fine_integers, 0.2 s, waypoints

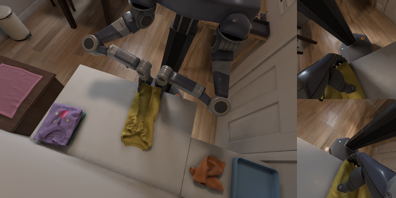R 270 -121 803, 42 -2 -91, -91 5 -42, 79, tips 15 1 125, 21 94 125, 4 95 125, -13 93 122, -27 93 108. L 258 15 803, 41 9 -91, 89 19 42, 79, tips 15 -1 125, 21 -95 126, 4 -96 125, -12 -93 122, -27 -93 108. Base. Camera 696 38 1615, -41 -9 -91, -37 92 7
26972,-12131,80269,-19320,20411,-4415,7870,1492,126,12467,2113,9450,12544,381,9543,12518,-1279,9277,12173,-2736,9286,10787,25774,1542,80270,17772,21999,4892,7942,1498,-75,12494,2101,-9463,12570,372,-9571,12537,-1231,-9273,12162,-2744,-9293,10767,0,0,0

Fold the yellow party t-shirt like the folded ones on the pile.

27375,-12178,81331,-19305,20402,-4444,6489,1494,1060,12564,2114,8907,12645,380,9162,12518,-1280,9177,12173,-2731,9114,10836,26045,1438,81338,17775,21990,4912,6636,1498,-775,12494,2101,-8663,12570,372,-8671,12537,-1231,-8773,12162,-2744,-8693,10967,-12,1,1
